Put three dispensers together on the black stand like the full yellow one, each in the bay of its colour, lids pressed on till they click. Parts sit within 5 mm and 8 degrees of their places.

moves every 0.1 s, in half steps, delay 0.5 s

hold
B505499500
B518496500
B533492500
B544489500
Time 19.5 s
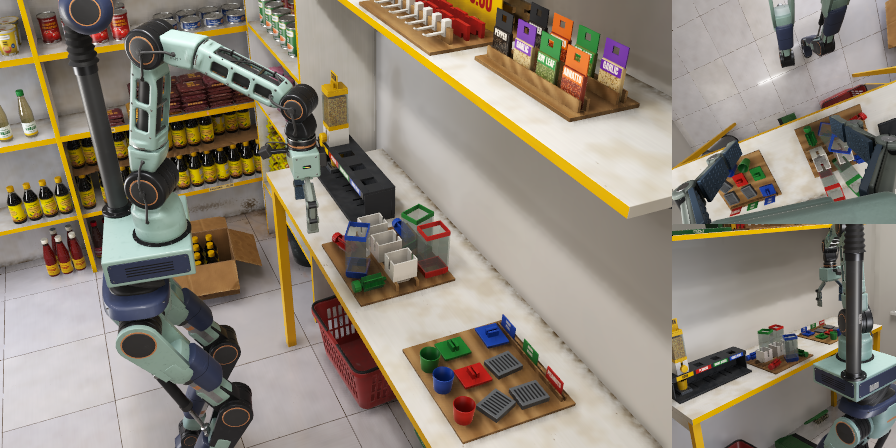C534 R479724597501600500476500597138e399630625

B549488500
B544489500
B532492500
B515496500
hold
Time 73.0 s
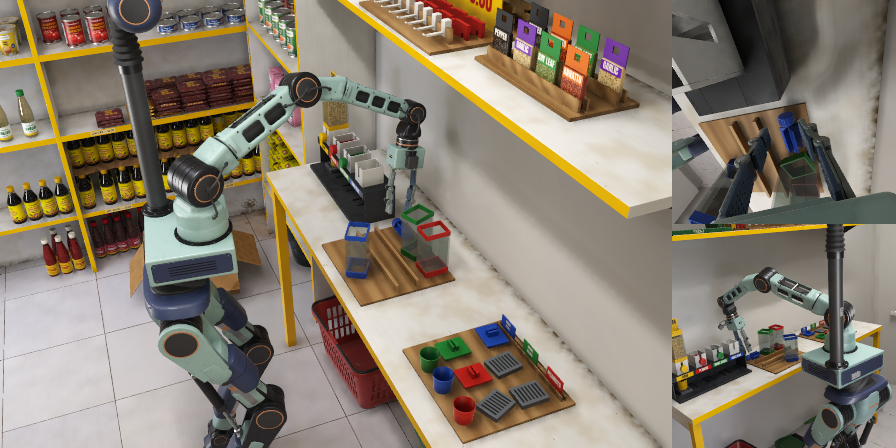C534 R540785697488596477591520536050e473684682

R500502500
R500500500500500500474
hold
hold
hold
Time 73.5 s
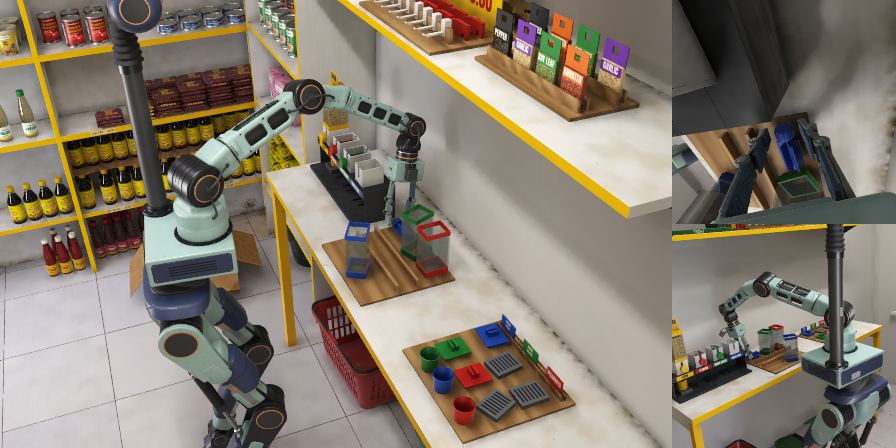C534 R540794697487596477591520536050e475689683

hold
hold
R500496500
R500488500500500500492
R500478500
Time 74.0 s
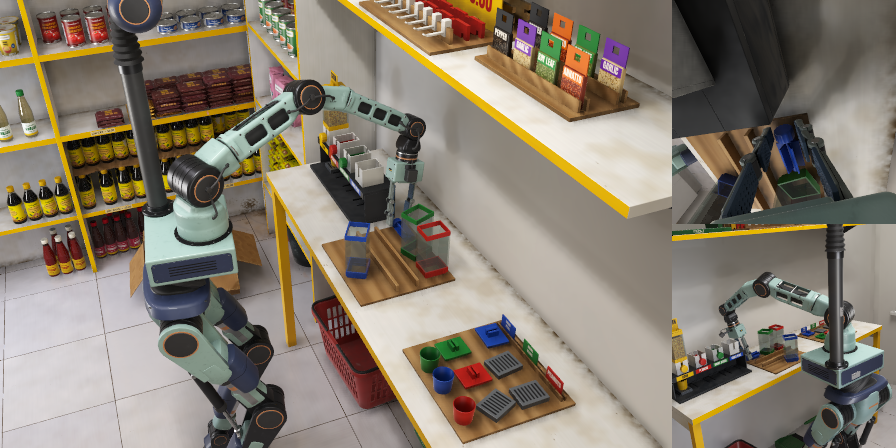C534 R540794698487597477591520536033e475689683

R500468500
R502466499
R502478499
R500492500
hold
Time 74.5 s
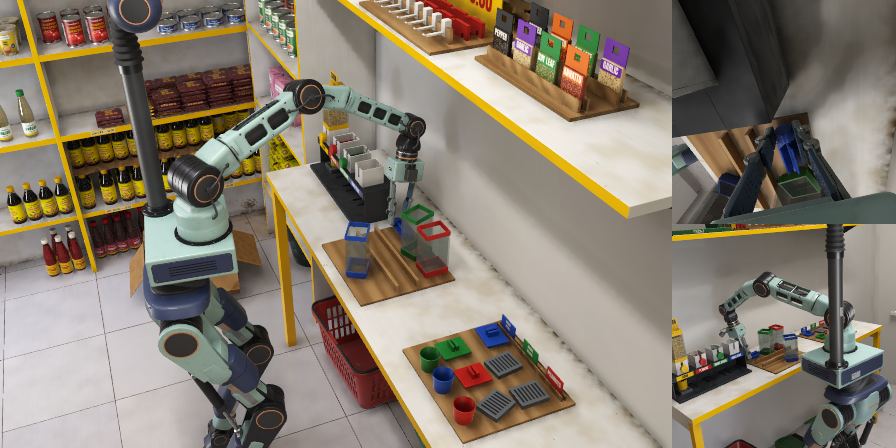C534 R540793698487597477591520536030e475689683

hold
R498482501500490497500
R496464501500480497500
R485448504502472496500
R480446507502466496500
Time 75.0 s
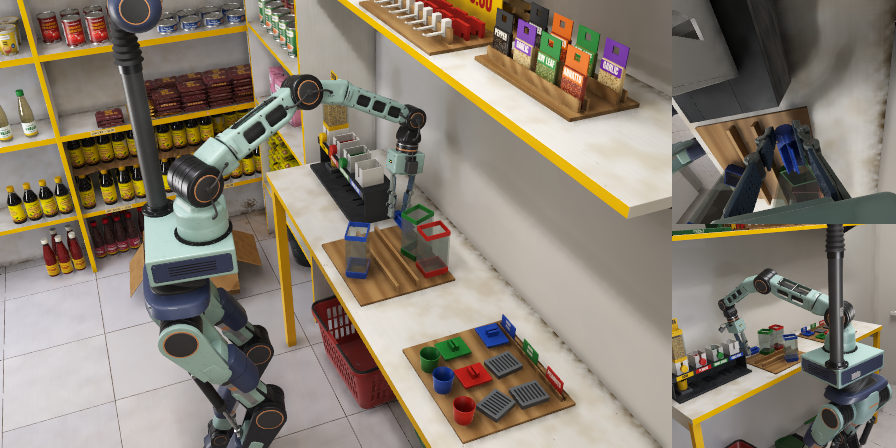C534 R540787697487597477591520536030e474686682

R476442509502464496500
R474446509502464499500
R472448510502462499500
R471452512503462497500
R469454513503462497500
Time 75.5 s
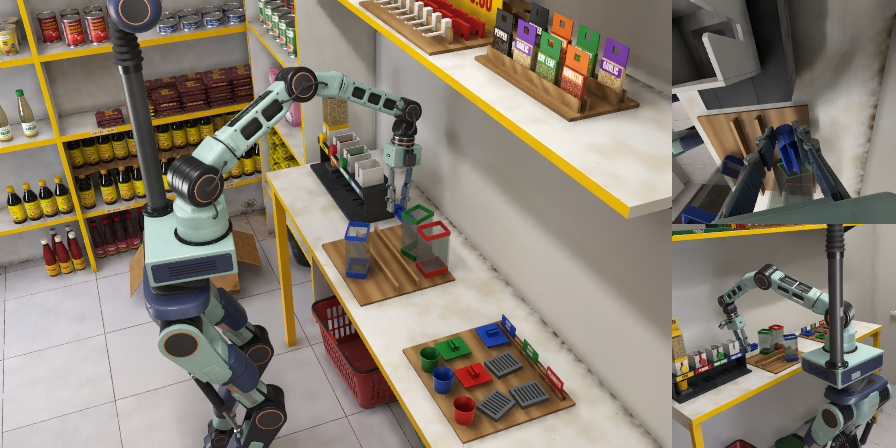C534 R538781698492597477586518547030e470678682

R471456512503464497500
R469458513504464499500
R469460516504464499500
R467462517504464499500
R467464520504464499500
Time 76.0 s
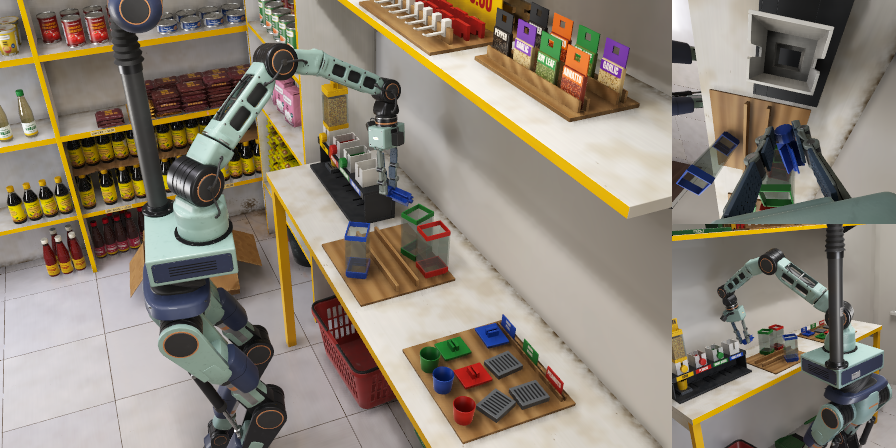C534 R531766701504598479565514575030e457661679

R467468523504464499500
R465472524503464500500
R465476527506462500500
R465482527506462500500
R465486527506462500500
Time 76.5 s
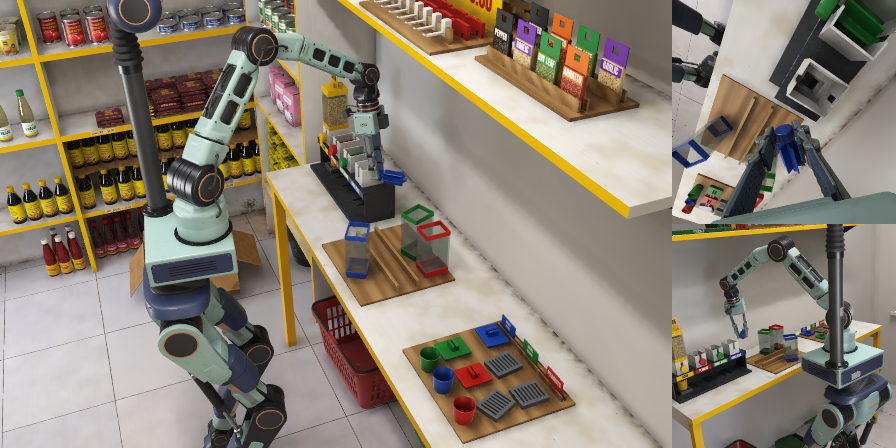C534 R523755705513598485536509593030e447649672

R466492528504464502500
R471500524504464502500
R474510522506466500500
R482518515506470500500
R490522506504478502500
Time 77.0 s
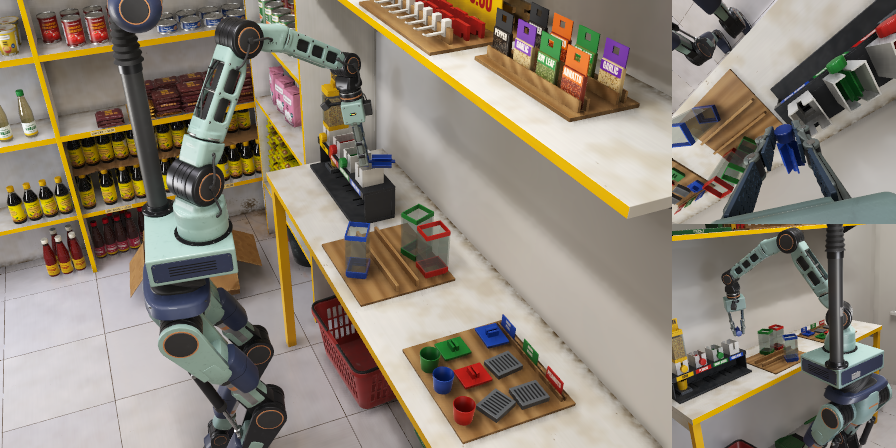C534 R513748711518598495501505600030e439642665

R497516503
hold
hold
R500500500
R500500500499498498500
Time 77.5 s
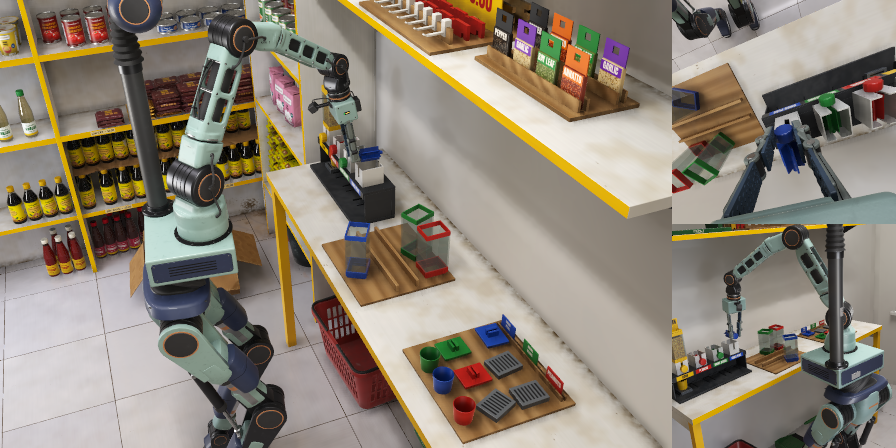C534 R506749718518598505470501595030e437639661

R500504500
R501510502
R503518500
R502524499
R500530500
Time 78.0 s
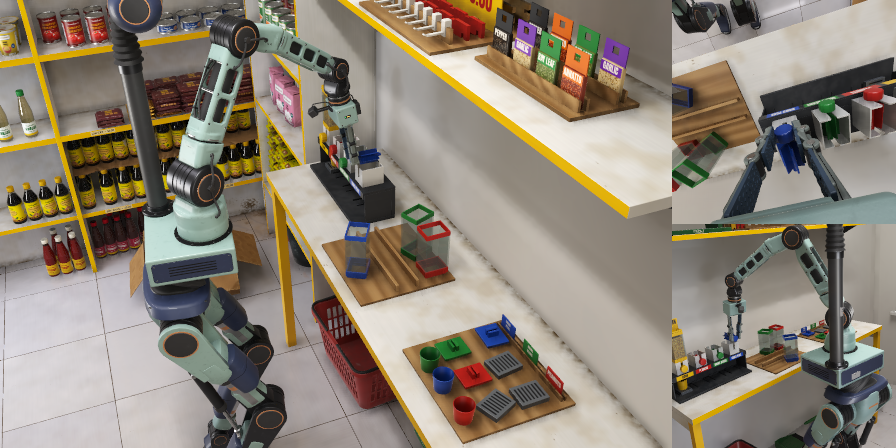C534 R506751718516598507465499594030e438640661

R500532500
R500534500
R499534498
R500530500
R500524500
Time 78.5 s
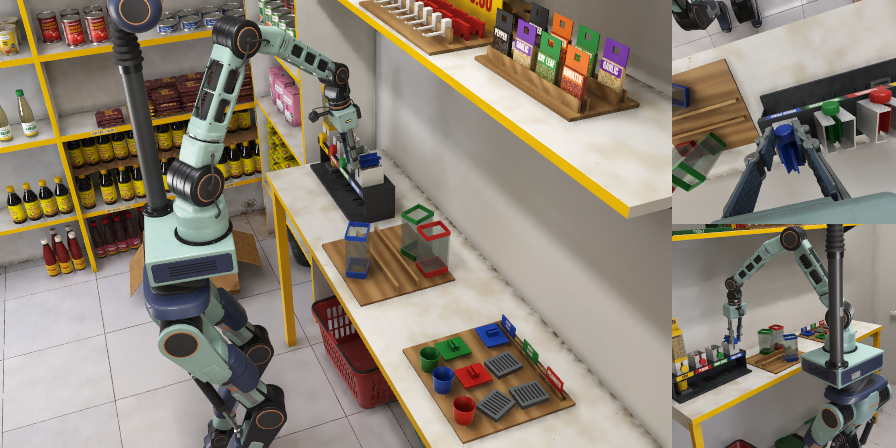C534 R506755718517598506464500593030e439641662

R500516500
R500510500
R500504500
hold
R500500500
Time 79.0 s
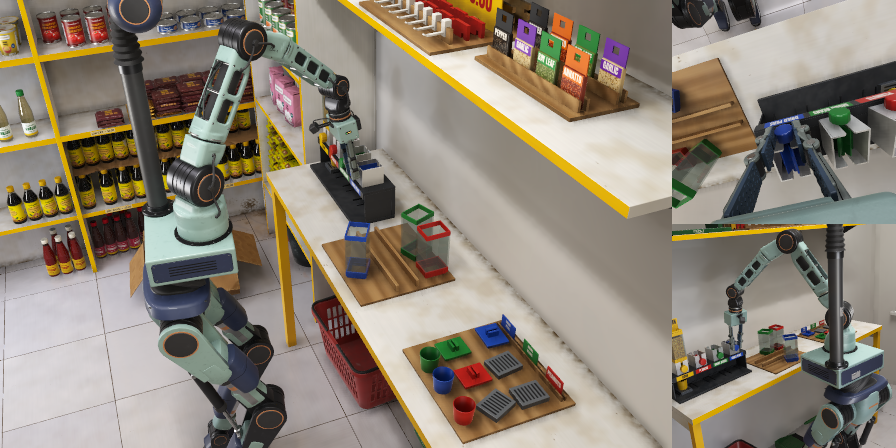C534 R506764718517598506464500593030e442643665

hold
R500500500500500500512
hold
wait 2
R499496498
R496476498
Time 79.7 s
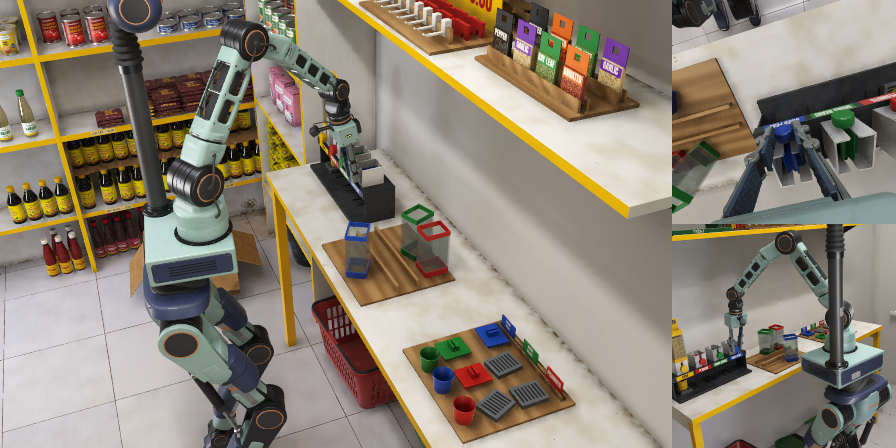C534 R506766718517598506464500593030e443644666

R493456495500498500500
R497446490500492497500
R500450479502484496534
R514460457505476493500
R524468435505470491500
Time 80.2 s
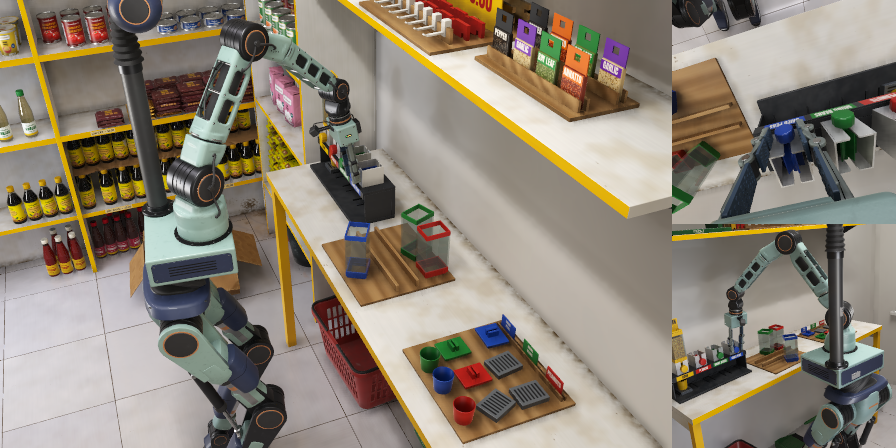C534 R506766718517598506464500593042e443644666

R528480419505468491500
R526488413506466492500
R522492408509466492500
R518494406508466491500
R511496404506466492500
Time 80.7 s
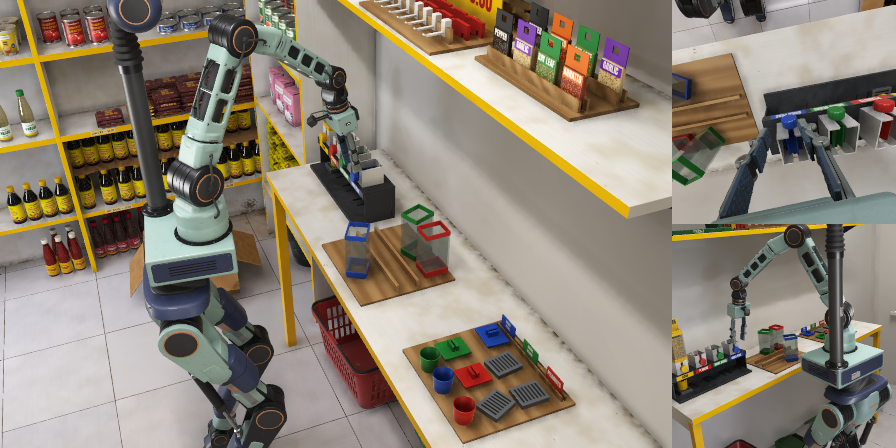C534 R506753713520598510454500589055e437638657

R507498403508466494500
R503500401510466494500
R498502398510466494500
R490504398509466495500
R487508401509466495500
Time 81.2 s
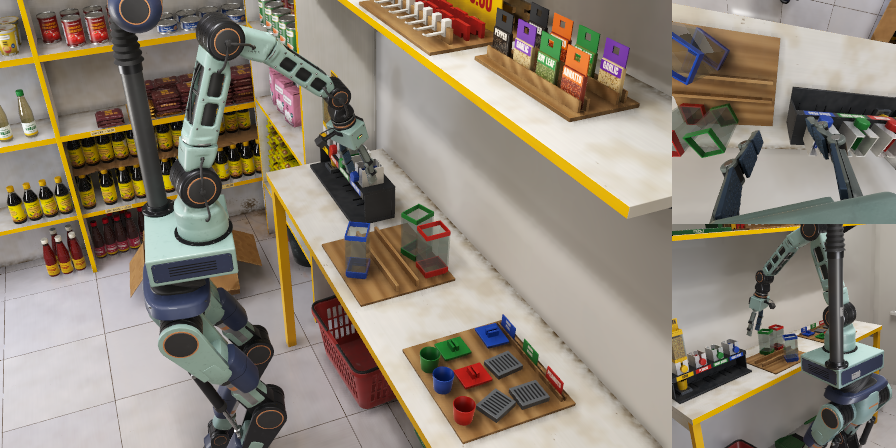C534 R512750689523594523429500571076e433633640

R486516405509466495500
R485522414509468495500e536510475
R487530441507474496500e541514481
R490532469504480499500
R495522488503488500500
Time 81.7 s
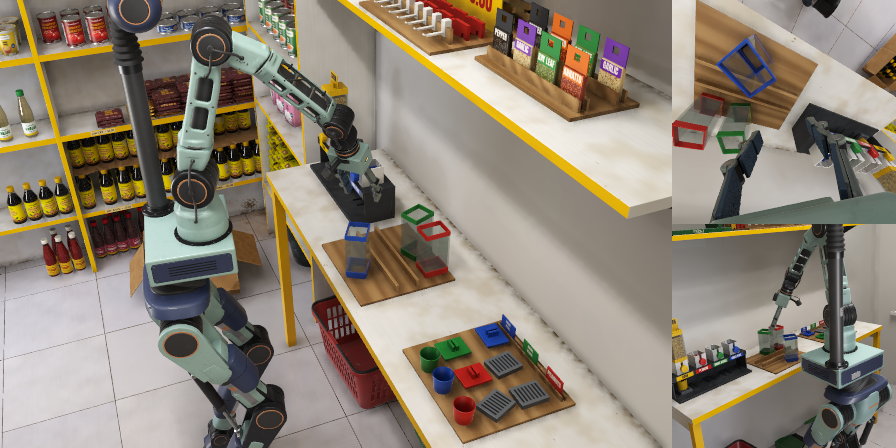C534 R512750662520590538411500546076e431631629

R499506496500496500500
hold
hold
R503520497497500500500
R506538495
